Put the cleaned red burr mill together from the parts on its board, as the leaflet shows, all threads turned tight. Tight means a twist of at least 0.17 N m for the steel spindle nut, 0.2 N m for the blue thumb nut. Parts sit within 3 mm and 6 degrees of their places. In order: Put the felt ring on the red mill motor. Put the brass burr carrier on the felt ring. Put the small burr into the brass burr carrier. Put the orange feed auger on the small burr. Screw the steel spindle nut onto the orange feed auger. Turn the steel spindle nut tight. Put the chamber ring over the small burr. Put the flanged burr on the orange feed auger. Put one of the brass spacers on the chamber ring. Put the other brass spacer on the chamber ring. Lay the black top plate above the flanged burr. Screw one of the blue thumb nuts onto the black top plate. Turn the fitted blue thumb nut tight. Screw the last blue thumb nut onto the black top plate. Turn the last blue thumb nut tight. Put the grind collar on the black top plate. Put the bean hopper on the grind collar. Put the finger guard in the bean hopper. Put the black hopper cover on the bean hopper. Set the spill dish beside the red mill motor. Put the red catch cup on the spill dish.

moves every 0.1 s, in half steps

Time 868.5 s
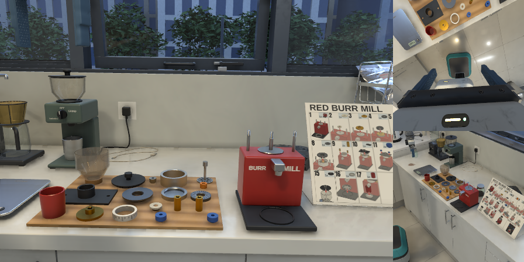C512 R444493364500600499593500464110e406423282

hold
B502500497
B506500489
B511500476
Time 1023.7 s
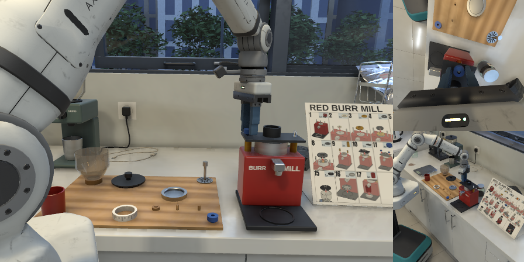C512 R535540430500600500468500595033e485444362

R500500500500500500483
R500500500
hold
hold
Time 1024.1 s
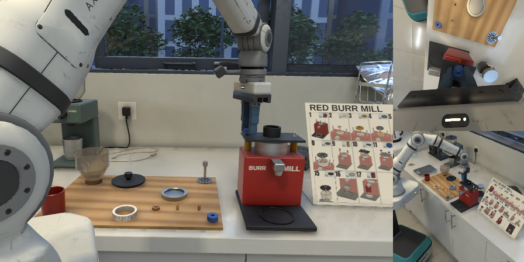C512 R535540431500600500468500595027e485444362

hold
hold
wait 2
R502500499500546500500
R502500499500594500500
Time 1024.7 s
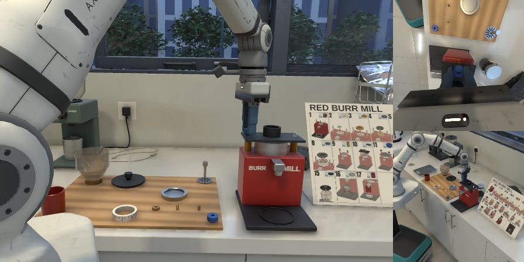C512 R535540431500600500490500600026e485444362

R502500499500610500500
R502500499500610500500
R502500499500612500500
R502500499500612500500
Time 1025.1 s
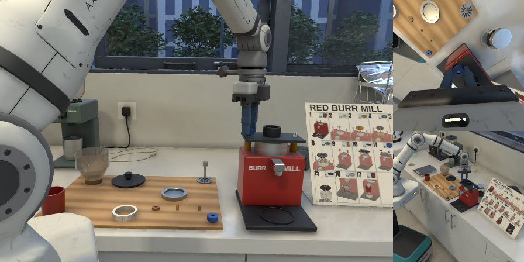C512 R535540431500600500567500574026e485444362

R502500499501612502500
R502500499501612502500
R502500499500610500500
R502500499500610500500
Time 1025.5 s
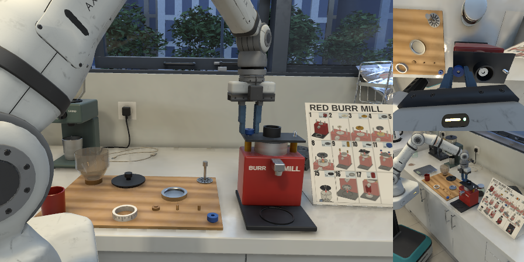C512 R535540431500600500600500501026e485444362

R500500497501612502500
R502500499501612502500
R500500497501610502500
R502500499501610502500
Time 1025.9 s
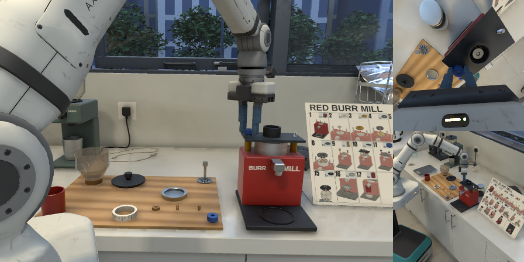C512 R535540431501600500568500426026e485444362

R500500497501610502500
R502500499501610502500
R502500499501610502500
R502500499501612502500
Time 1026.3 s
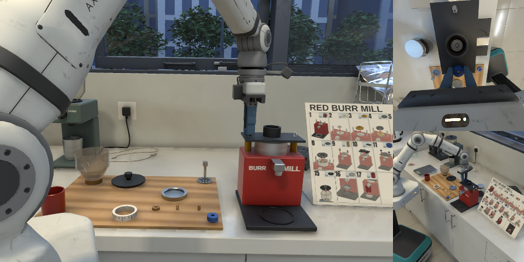C512 R535540431500600499491500400026e485445362

R502500499501612502500
R502500499501610502500
R502500499502610499500
R502500499500610500500
